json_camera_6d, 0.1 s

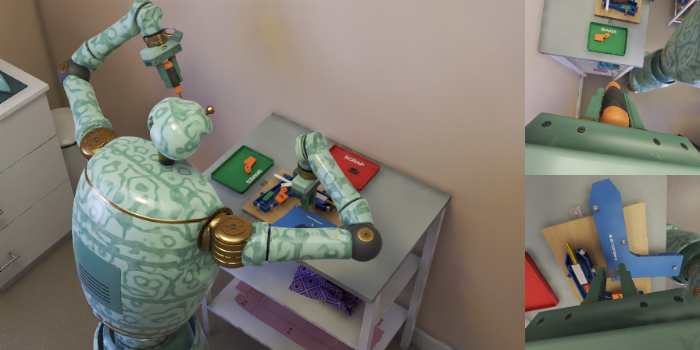R 128 79 1968, 0 71 70, -60 56 -57, 23. L -262 -277 2074, 32 84 43, -67 52 -53, 31. Base. Camera 1514, 0 -71 -70
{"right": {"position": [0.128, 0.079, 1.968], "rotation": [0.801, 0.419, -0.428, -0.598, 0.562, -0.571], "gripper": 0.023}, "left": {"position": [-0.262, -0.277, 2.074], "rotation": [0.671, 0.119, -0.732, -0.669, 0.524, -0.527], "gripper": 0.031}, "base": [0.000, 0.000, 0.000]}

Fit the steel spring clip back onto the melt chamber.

{"right": {"position": [0.148, 0.045, 1.982], "rotation": [0.806, 0.413, -0.424, -0.592, 0.566, -0.574], "gripper": 0.000}, "left": {"position": [-0.262, -0.277, 2.075], "rotation": [0.670, 0.118, -0.733, -0.669, 0.524, -0.527], "gripper": 0.000}, "base": [0.000, 0.000, 0.000]}
